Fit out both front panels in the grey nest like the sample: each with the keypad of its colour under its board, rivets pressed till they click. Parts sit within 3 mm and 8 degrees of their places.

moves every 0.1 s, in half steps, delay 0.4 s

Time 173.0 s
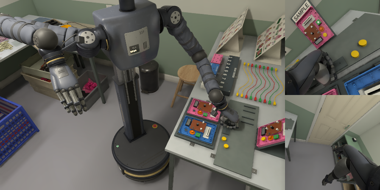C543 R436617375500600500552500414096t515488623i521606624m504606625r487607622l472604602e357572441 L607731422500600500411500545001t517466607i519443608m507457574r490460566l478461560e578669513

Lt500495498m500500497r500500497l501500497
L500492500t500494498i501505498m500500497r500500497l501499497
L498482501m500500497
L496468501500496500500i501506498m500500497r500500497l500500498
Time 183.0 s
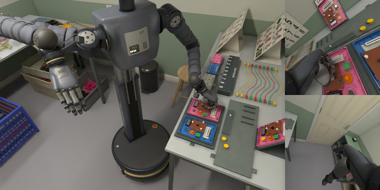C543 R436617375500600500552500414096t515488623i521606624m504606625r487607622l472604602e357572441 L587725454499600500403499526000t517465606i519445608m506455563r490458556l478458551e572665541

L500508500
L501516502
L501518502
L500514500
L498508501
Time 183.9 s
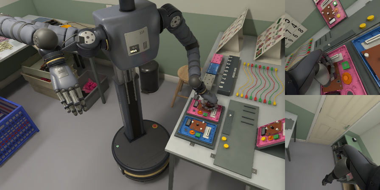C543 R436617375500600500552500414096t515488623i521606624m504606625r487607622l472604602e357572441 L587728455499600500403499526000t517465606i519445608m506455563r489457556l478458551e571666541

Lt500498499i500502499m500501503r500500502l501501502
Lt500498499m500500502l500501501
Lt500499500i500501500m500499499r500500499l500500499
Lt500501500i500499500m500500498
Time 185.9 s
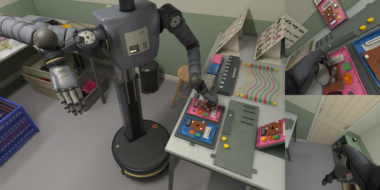C543 R436617375500600500552500414096t515488623i521606624m504606625r487607622l472604602e357572441 L588725454500600500404500527009t518470606i518436608m506457574r490459565l479461559e573665541

L579512470498514501500
L560522478498512501500
L532520488
L509514495
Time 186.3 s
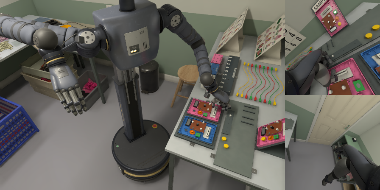C543 R436617375500600500552500414096t515488623i521606624m504606625r487607622l472604602e357572441 L607722447500600501408500538009t518470606i518436608m506457574r490459566l479461560e583659536

hold
L500502500
hold
hold
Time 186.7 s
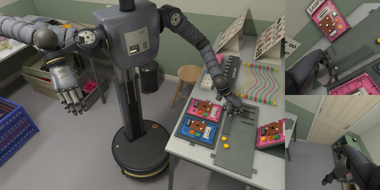C543 R436617375500600500552500414096t515488623i521606624m504606625r487607622l472604602e357572441 L618726443499600500410499545009t518470606i518436608m506457574r490459566l479461560e585659532

hold
L498506501
L498514501502502499500
L500520500
L500522500500500500500
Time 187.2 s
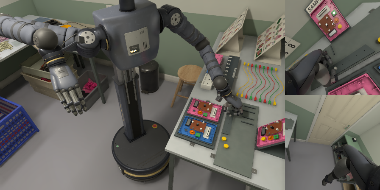C543 R436617375500600500552500414096t515488623i521606624m504606625r487607622l472604602e357572441 L618726443500600500410500544009t518470606i518436608m506457574r490459566l479461560e585659532

L500518500
hold
L500502500
hold
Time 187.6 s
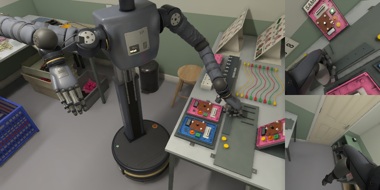C543 R436617375500600500552500414096t515488623i521606624m504606625r487607622l472604602e357572441 L617730443500600501411500545009t518470606i518436608m506457574r490459566l479461560e584660531

hold
Lt500496500i500504500
Lt500495500i500505500
hold
Li501505500
Li501505500
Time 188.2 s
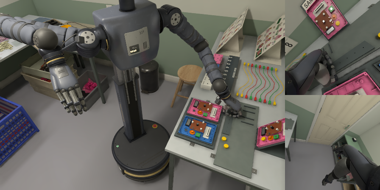C543 R436617375500600500552500414096t515488623i521606624m504606625r487607622l472604602e357572441 L617731443500600500411500545008t518470606i518436608m506457574r490459566l479461560e583661531

Lt500499500
Lt500502500i499500500
Lt500499499i500501499m500500499r500500499l500500499
Lt500496497i500503498m500500497r500500497l501500497
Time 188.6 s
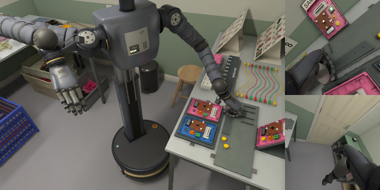C543 R436617375500600500552500414096t515488623i521606624m504606625r487607622l472604602e357572441 L617731443500600500411500545001t518466606i519442608m506457574r490459566l479461560e583661531

Lt501494497i501504498
L500498500i501505498m500500497r500500497
L500492500t501495498i501505498m500500497r500500497l501500498
L500482500i501505498m500500497l501500498
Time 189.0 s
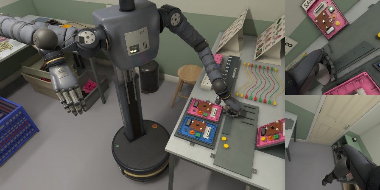C543 R436617375500600500552500414096t515488623i521606624m504606625r487607622l472604602e357572441 L617731443500600501411500545001t518466606i519443607m506456574r490459565l478461559e583661531

L495464504500494500500m500500497r500500497l500500498
L484450511500488500500i501506498m500500497l500500498
L454458528500482500500e495494525
L426474545500474500500t500494498m500500497r500499497l500499498e479502533
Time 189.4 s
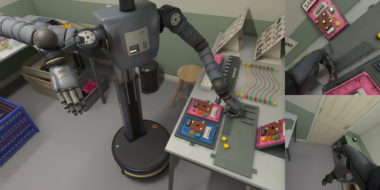C543 R436617375500600500552500414096t515488623i521606624m504606625r487607622l472604602e357572441 L617730443500600501411499545000t518465605i519444607m506456569r490459561l479461556e583661531

L410488556500472500500
L407496559500470500500
L405502559502470501500m500499498r500499499l500499499
L404504558502472501500e448522528
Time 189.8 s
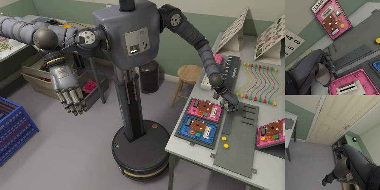C543 R436617375500600500552500414096t515488623i521606624m504606625r487607622l472604602e357572441 L610722447500600500406500535000t518465606i519444608m507456566r490460559l479460554e584659535

L413512553500474500500e449520526
L428520544500480500500r499499499l500499499
L458520527502490501500
L486516508
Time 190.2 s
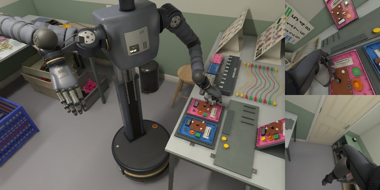C543 R436617375500600500552500414096t515488623i521606624m504606625r487607622l472604602e357572441 L588721461500600500401500511000t517465606i519444608m507455563r490458557l478459552e571663545

L498510501
L502504499500500500500
hold
hold
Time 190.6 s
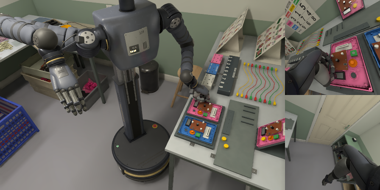C543 R436617375500600500552500414096t515488623i521606624m504606625r487607622l472604602e357572441 L578724468500600501400500502000t517465606i519444608m507455563r489457556l478458551e564666548

hold
hold
hold
L500508500
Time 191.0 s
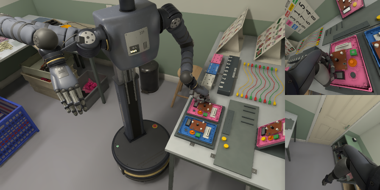C543 R436617375500600500552500414096t515488623i521606624m504606625r487607622l472604602e357572441 L578725468500600501400500502000t517465606i519444608m507455563r489457556l478458551e564666548

L498516501
L498516501
L498512501
L500508500
L500504500
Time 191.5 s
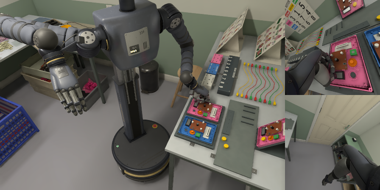C543 R436617375500600500552500414096t515488623i521606624m504606625r487607622l472604602e357572441 L578726468500600501400500502000t517465606i519444608m507455563r489457556l478458551e564666548

hold
hold
Lt501497499i500503498
Lt500501500i500501500
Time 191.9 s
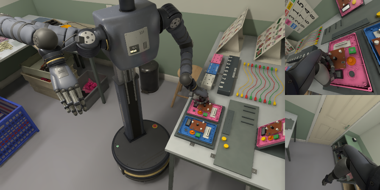C543 R436617375500600500552500414096t515488623i521606624m504606625r487607622l472604602e357572441 L577728468500600501400500502000t518465606i519445608m507455563r489457556l478458551e563667547

Lt500502500i500498500
Lt500503500i500497500
Lt500503500i500496500
Lt499505500i499493500m500501503r500501502l500501501
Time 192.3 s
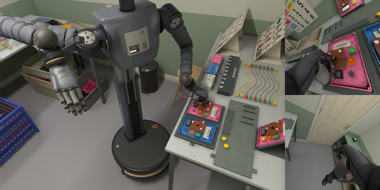C543 R436617375500600500552500414096t515488623i521606624m504606625r487607622l472604602e357572441 L577729468500600501400500502000t518465606i519445608m507455563r489457556l478458551e563667547

Lt500502500m500501506r501503503l501502505
Lr500502506l500501503
Lm500500506r500501504l501502505
Lm500500506r500500503l501501504
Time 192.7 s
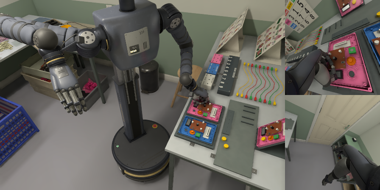C543 R436617375500600500552500414096t515488623i521606624m504606625r487607622l472604602e357572441 L578729468500600501400500502006t518469606i519441608m507455563r489457556l478458551e563667547

L500496500r500500502
L500486500r500500502
L500478500r500500502l500500502
L500476500r500500502
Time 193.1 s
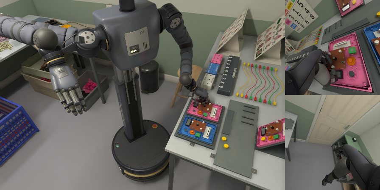C543 R436617375500600500552500414096t515488623i521606624m504606625r487607622l472604602e357572441 L578729468500600501400500502009t518470606i518436608m507457570r490460562l478460556e563667547

L500480500r500500502
hold
hold
hold
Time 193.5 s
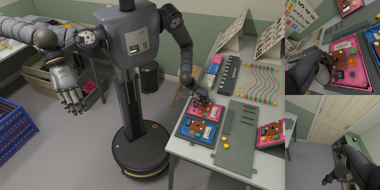C543 R436617375500600500552500414096t515488623i521606624m504606625r487607622l472604602e357572441 L578725468500600501400500502009t518470606i518436608m507456574r490460564l478461559e564666548

hold
hold
hold
hold
Lt500495500i500505500
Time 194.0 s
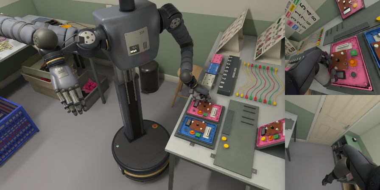C543 R436617375500600500552500414096t515488623i521606624m504606625r487607622l472604602e357572441 L578723468500600501400500502009t518470606i518436608m507456574r490460566l478461560e564666548

hold
Li501505500
Lt500498500i501505500
Li501505500
Lt500498500i500505500
Lt500498500i500505500
Lt500497500i500504499
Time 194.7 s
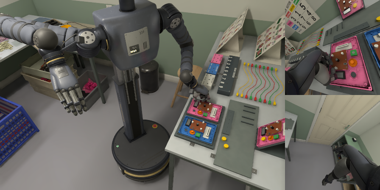C543 R436617375500600500552500414096t515488623i521606624m504606625r487607622l472604602e357572441 L578723468500600501400500502002t518466606i518441608m507456574r490460566l478461560e564666548

Lt500497500
Lt500496500
Lt500496500i500501500
L500502500498504501500t500498500i500501500
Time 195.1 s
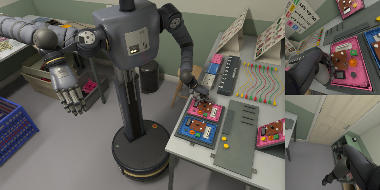C543 R436617375500600500552500414096t515488623i521606624m504606625r487607622l472604602e357572441 L578723468500600501400500502000t518463607i519448608m507456574r490460566l478461560e564666548

L500504500498510501500t500498498i501503498m500500499r500500499l501500499
L501506502500516500500t500498498i501504498m500500497r500499498l501500497
L498508501500522500500r500500497e524478510
L498508501500524500500m500500497r500500497l500500497
L500506500500520500500m500500497r500499497
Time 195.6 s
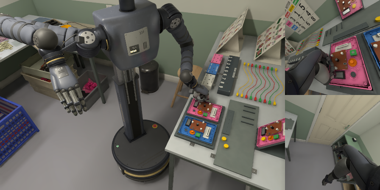C543 R436617375500600500552500414096t515488623i521606624m504606625r487607622l472604602e357572441 L578724468499600500400499504000t518460607i519448608m507456574r490460566l478461560e564666548

L500504500500512500500r500499498l500499498
L500506500
L500510500
L499512498i500502499
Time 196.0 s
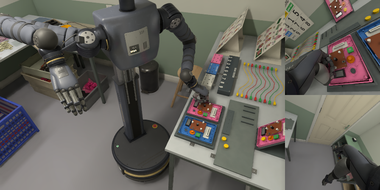C543 R436617375500600500552500414096t515488623i521606624m504606625r487607622l472604602e357572441 L577725468500600500402500520000t517460606i520449608m507456570r490460562l479461556e568661551

L500510500
L501512502t501496498i501503498m500500499r500500499
L501514502m500499498r500499498l500500498
L501514502i500503499m500500497l500499498
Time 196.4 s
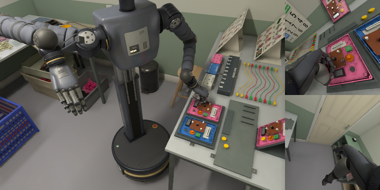C543 R436617375500600500552500414096t515488623i521606624m504606625r487607622l472604602e357572441 L577727467500600500403500523000t517460606i520450607m507456568r490459561l479460555e569661551

Lm500499498r500499498
Lm500500498
Ll500500499
hold
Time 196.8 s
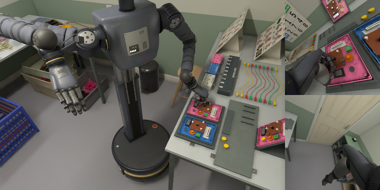C543 R436617375500600500552500414096t515488623i521606624m504606625r487607622l472604602e357572441 L577727468500600500403500523000t518460605i520450606m507456566r490458559l478459553e569661551

L501506502501502502500r499500499
L501496502
L515486502500508500500
L537478497500518500500
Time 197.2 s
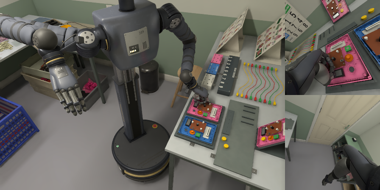C543 R436617375500600500552500414096t515488623i521606624m504606625r487607622l472604602e357572441 L577727467500600499403500523000t517460605i520450606m507456565r490458558l478459552e569661551

L555482494500524500500
L571492492500528500500e561442501
L560504493500522500500e549452498
L534510496500510500500e520480498
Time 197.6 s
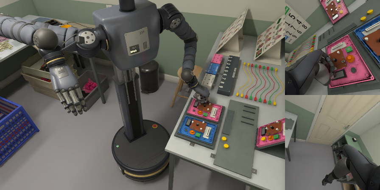C543 R436617375500600500552500414096t515488623i521606624m504606625r487607622l472604602e357572441 L581725467499600500405499530000t518460606i519449607m507456565r489458557l478459552e573657552

L508514500
L498514501t500498499i500502499m500500501r500500501l501500501
L498512501m500500502r500500502
L500510500i500501499l501501502
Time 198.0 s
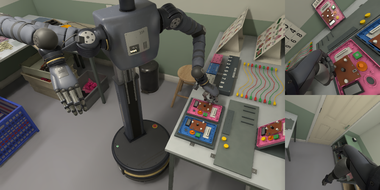C543 R437617375500600500552500414096t515488623i521606624m504606625r487607622l472604602e357572441 L592725466499600500410499544000t518460606i519449607m507456565r489458557l478459552e582648552

L500512500t501496499i501503499
L501514502r500500499l501500500
L501514502m500500499l500499499
hold
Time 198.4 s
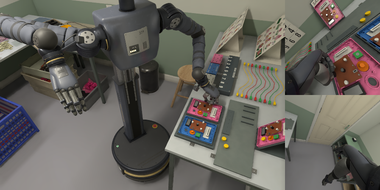C543 R436617375500600500552500414096t515488623i521606624m504606625r487607622l472604602e357572441 L593727466500600500410500544000t517460605i519449607m507456566r490458559l478459553e581649552

Lm500500498l500500499
Lr500499499
hold
L500508500
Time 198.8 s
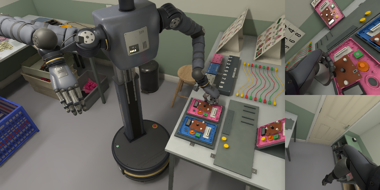C543 R436617375500600500552500414096t515488623i521606624m504606625r487607622l472604602e357572441 L593727466500600499410500544000t518460605i520450606m507456566r490458558l478459553e581650552

L498500501
L495488491501496502500
L486478475500492500500
L479480458499490498500
L471494446500488500500i500504498
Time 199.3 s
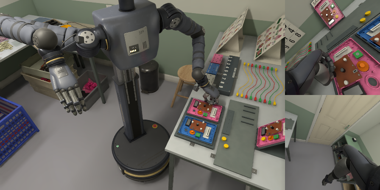C543 R436617375500600500552500414096t515488623i521606624m504606625r487607622l472604602e357572441 L593727466500600500410500544000t518460605i520450606m507456564r490457558l478459552e581650552

L476506453500490500500
L489510476
L499512496
L501514502t500498499i500502499
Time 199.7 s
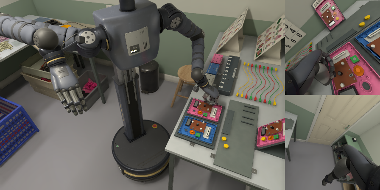C543 R436617375500600500552500414096t515488623i521606624m504606625r487607622l472604602e357572441 L589724459500600499408500539000t518460606i520449608m507456564r490457558l478459552e577658546

L499514502m500500502r500501501l501500501e501502496
L498510501i500501499r500501502
L500512500t501497498i501503498r500501501
L500514500t501496498
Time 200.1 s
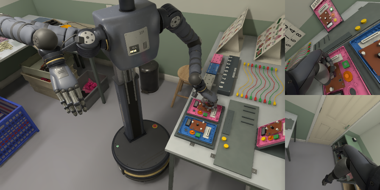C543 R436617375500600500552500414096t515488623i521606624m504606625r487607622l472604602e357572441 L587726455500600500407500536000t518460606i520449608m507456564r490457558l478459552e575662543

L501514502m500500499r500500499l500500499
hold
Lr500499499
Lr500499499
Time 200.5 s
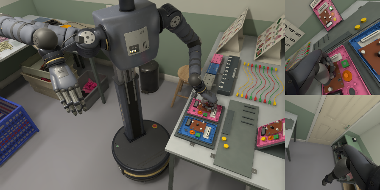C543 R436617375500600500552500414096t515488623i521606624m504606625r487607622l472604602e357572441 L587727455500600499407500535000t517460605i520449606m507456566r490458559l479459553e575662543

hold
L500506500
L500496500
L494484487m500499499
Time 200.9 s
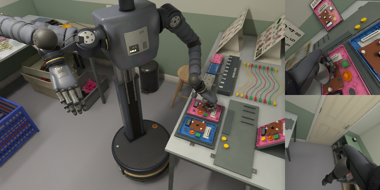C543 R436617375500600500552500414096t515488623i521606624m504606625r487607622l472604602e357572441 L587727455500600499407501536000t517460605i520449606m507456565r490458558l478459552e575662543

L483476463502504499500i500504499
L468480441500508500500
L460492422500510500500
L459500416500510500500e481540422
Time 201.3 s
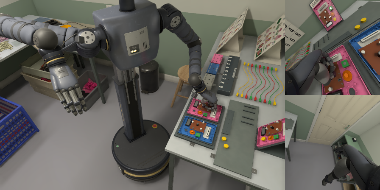C543 R437617375500600500552500414096t515488623i521606624m504606625r487607622l472604602e357572441 L587726454500600499407500535000t518460606i520449607m507456565r490457558l478459552e575663542

L461504418500510500500e482534424
L472508440e483524442
L485510471t500498499i500502499m500501501
L496512493m500501502r500501501l500500501
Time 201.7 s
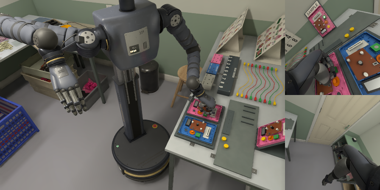C543 R436617375500600500552500414096t515488623i521606624m504606625r487607622l472604602e357572441 L578724438500600500409500542000t517460606i519450607m507455564r490457558l478459552e571671529

L501514502i500501499m500501503r500501502l500500502
L501514502r500501502
L500512500
L498512501t501497499i501503499r500500501
